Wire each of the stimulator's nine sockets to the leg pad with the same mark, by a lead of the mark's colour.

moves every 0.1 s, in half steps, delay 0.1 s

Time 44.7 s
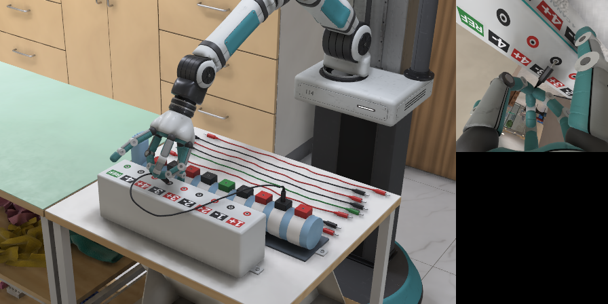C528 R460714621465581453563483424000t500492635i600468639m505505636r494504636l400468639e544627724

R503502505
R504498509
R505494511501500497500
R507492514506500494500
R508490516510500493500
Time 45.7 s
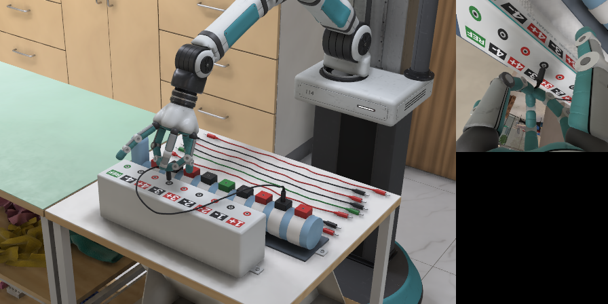C528 R465712627474590465561487422000t500492635i600468639m505505636r494504636l400468639e544626724

hold
hold
hold
R499498503
R499500503t500506495m495496496r506496496
R502510503t500508493i498501501m494494494r507494494l502501501
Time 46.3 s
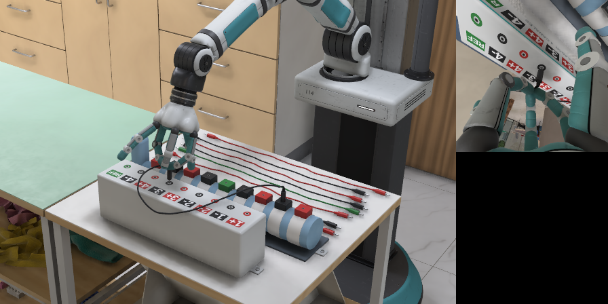C528 R465712628475591466561488422000t500492635i600468639m505505636r494504636l400468639e544627724

R503520505t500510492i495502503m493493493r508493493l505502503
R502524503i494502504l506502504
R499524503i495502503l506502503
R499526503i494502503l506502503
R499528503
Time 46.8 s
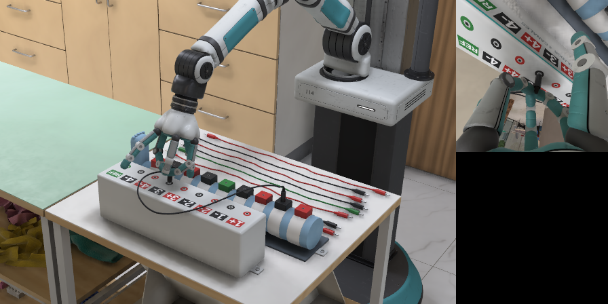C528 R465717628475590466561488422000t500492634i593470643m505505636r494504635l408470643e544628723

R502534503
R502538503i498500501l502500501
R503532505
Ri499500501
R503532505
